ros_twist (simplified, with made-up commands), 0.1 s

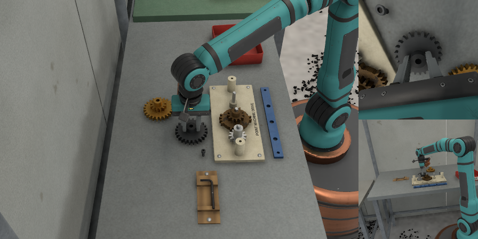R 575 363 32, 0 0 -100, 99 13 0, 32. Camera 469 1198 971, 11 -67 -73, -99 -13 -4

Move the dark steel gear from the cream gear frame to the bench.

twist: {linear: {x: 0.000, y: -0.006, z: -0.003}, angular: {x: 0.00, y: 0.00, z: 0.00}}
gripper: {position: 0.000}
